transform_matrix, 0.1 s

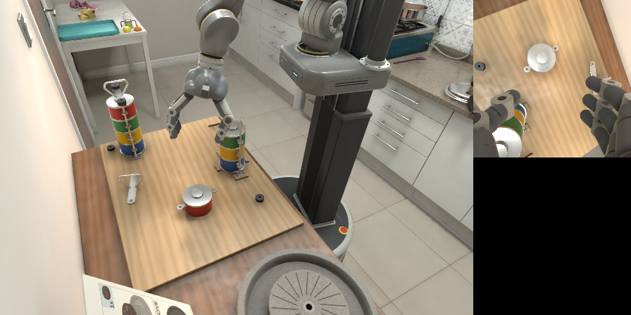R 506 239 227, 26 18 -95, 94 -29 20, 98, tips 0 -62 176, 30 59 179, 0 59 178, -30 60 178. Base. Camera 569 918 701, -19 -74 -64, -97 24 1
matrix: 0.236 0.936 0.260 0.506 0.940 -0.288 0.184 0.239 0.247 0.201 -0.948 0.227; gripper: 0.098; thumb: 0.000 -0.062 0.176; index: 0.030 0.059 0.179; middle: 0.000 0.059 0.178; ring: -0.030 0.060 0.178
base: 0.000 0.000 0.000

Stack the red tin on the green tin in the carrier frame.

matrix: 0.346 0.883 0.317 0.510 0.878 -0.424 0.222 0.257 0.331 0.201 -0.922 0.208; index: 0.030 0.060 0.179
